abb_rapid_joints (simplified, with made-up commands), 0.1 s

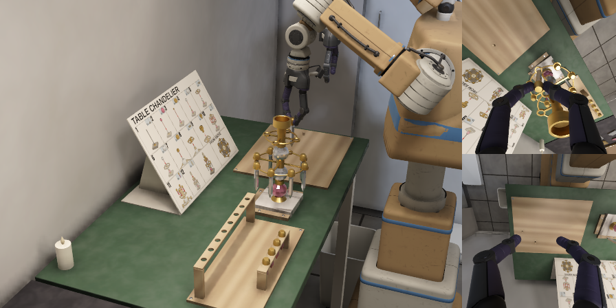R joints 133 32 -122 120 -67 28 82, 341 -250 263, 0 0 -100, -1 100 0, 60, tips 0 -39 146, 0 38 147. L joints 123 -7 -116 90 -63 30 150, 370 47 228, 3 5 -100, -80 59 1, 11, tips 0 14 146, 0 -14 146. Torso joints 598. Base. Camera -62 1595 934, 33 -83 -45, -93 -37 0
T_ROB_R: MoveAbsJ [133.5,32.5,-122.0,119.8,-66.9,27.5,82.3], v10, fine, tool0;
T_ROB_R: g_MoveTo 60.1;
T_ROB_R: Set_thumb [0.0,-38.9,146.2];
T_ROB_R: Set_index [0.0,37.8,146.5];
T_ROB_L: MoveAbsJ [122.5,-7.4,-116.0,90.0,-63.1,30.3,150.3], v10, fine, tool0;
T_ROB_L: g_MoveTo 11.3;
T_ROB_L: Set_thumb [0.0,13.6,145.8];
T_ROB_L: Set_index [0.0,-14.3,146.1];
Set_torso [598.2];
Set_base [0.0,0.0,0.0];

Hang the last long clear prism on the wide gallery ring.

T_ROB_R: MoveAbsJ [133.5,32.6,-122.0,119.9,-66.9,27.5,82.3], v10, fine, tool0;
T_ROB_R: g_MoveTo 60.8;
T_ROB_R: Set_thumb [0.0,-39.7,146.2];
T_ROB_R: Set_index [0.0,38.2,146.5];
T_ROB_L: MoveAbsJ [122.2,-7.6,-116.4,89.5,-63.1,29.8,150.3], v50, fine, tool0;
T_ROB_L: g_MoveTo 0.2;
T_ROB_L: Set_thumb [0.0,-4.2,137.7];
T_ROB_L: Set_index [0.0,11.7,133.1];
